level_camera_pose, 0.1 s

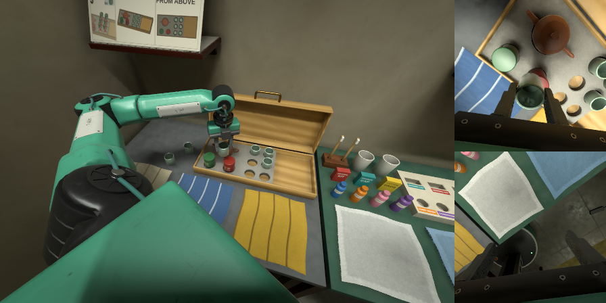R 534 323 52, 0 100 0, 73 0 -68, 110. L -15 487 496, -1 100 0, 97 1 26, 42. Base. Head 43 46. Camera 629, 0 72 70, 100 0 0
R633581263500600500573500432110 L496622374499600500597501526042 B500500500 E500500

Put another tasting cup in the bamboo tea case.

L507623374500600499598500522039
